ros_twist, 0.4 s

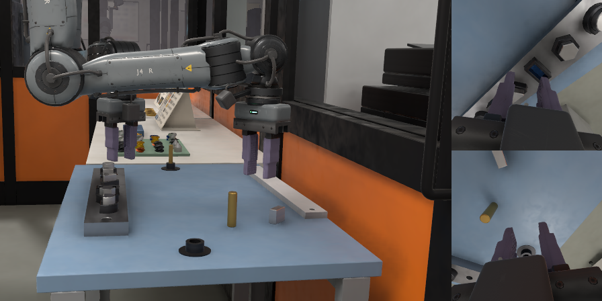R 408 -273 128, 0 -1 -100, 62 -78 0, 34. L 160 -29 113, -1 0 -100, -83 -56 0, 34. Base. Camera 143 -1240 333, 20 97 -17, 98 -20 3

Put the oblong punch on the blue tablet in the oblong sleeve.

right_twist: {linear: {x: 0.127, y: 0.169, z: -0.102}, angular: {x: 0.00, y: 0.01, z: 0.23}}
right_gripper: {position: 0.034}
left_twist: {linear: {x: 0.099, y: 0.236, z: -0.001}, angular: {x: -0.01, y: -0.02, z: 0.25}}
left_gripper: {position: 0.034}
cmd_vel: {linear: {x: 0.000, y: 0.000}, angular: {z: 0.000}}
